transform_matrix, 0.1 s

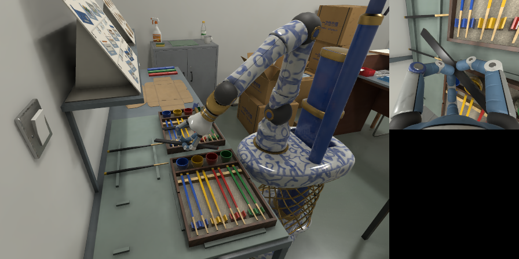R 486 58 91, 52 -21 -83, -74 38 -56, 11, tips 0 -8 129, 15 4 133, -15 2 133. Base. Camera 608 693 569, -21 -81 -54, -97 25 0
matrix: -0.431 -0.735 0.523 0.486 -0.901 0.382 -0.206 0.058 -0.049 -0.560 -0.827 0.091; gripper: 0.011; thumb: 0.000 -0.008 0.129; index: 0.015 0.004 0.133; middle: -0.015 0.002 0.133
base: 0.000 0.000 0.000

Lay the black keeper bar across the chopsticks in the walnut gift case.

matrix: -0.268 -0.791 0.551 0.467 -0.963 0.244 -0.117 0.117 -0.042 -0.561 -0.827 0.090; gripper: 0.000; thumb: 0.000 -0.008 0.128; index: 0.002 0.002 0.125; middle: -0.002 0.001 0.126
